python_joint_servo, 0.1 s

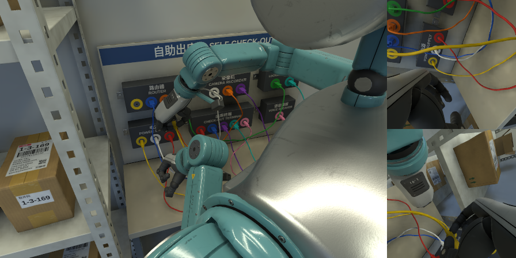R joints 97 25 -82 112 62 -82 12, 493 -51 256, 30 -39 -87, 44 87 -24, 1, tips 18 36 106, 18 58 108, 7 45 63. L joints 22 -7 -47 117 -35 -103 -1, 436 49 130, 19 48 -86, -93 37 0, 12, tips 17 -28 107, 17 -66 108, 7 -44 74. Torso joints 284. Base. Camera 18 290 625, 64 -55 -54, -66 -75 -2
right.servo_j([1.699, 0.440, -1.438, 1.951, 1.085, -1.437, 0.210])
right.gripper.move(0.001)
right.move_thumb(0.018, 0.036, 0.106)
right.move_index(0.018, 0.058, 0.108)
right.move_middle(0.007, 0.045, 0.063)
left.servo_j([0.392, -0.126, -0.818, 2.044, -0.616, -1.796, -0.023])
left.gripper.move(0.012)
left.move_thumb(0.017, -0.028, 0.107)
left.move_index(0.017, -0.066, 0.108)
left.move_middle(0.007, -0.044, 0.074)
torso.move(0.284)
base.move(0.000, 0.000, 0.000)

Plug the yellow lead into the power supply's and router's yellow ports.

right.servo_j([1.708, 0.295, -1.440, 1.724, 1.076, -1.405, 0.135])
right.gripper.move(0.000)
right.move_thumb(0.018, 0.042, 0.103)
right.move_index(0.019, 0.052, 0.105)
left.servo_j([0.392, -0.126, -0.817, 2.045, -0.616, -1.795, -0.023])
left.move_thumb(0.017, -0.027, 0.107)
left.move_index(0.017, -0.067, 0.108)
